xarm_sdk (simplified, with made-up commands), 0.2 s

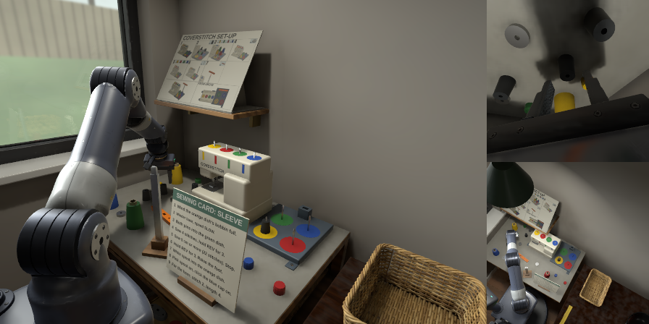R 534 410 62, 22 21 -95, -71 71 -1, 48. Base. Camera -62 -491 520, 73 59 -33, 64 -77 4
arm.set_servo_cartesian([534.2, 410.2, 61.6, -179.5, 18.0, -134.7])
arm.set_gripper_position(368)
base.move(0.0, 0.0, 0.0)

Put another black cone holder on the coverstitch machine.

arm.set_servo_cartesian([533.9, 409.3, 61.5, -179.5, 18.1, -134.7])
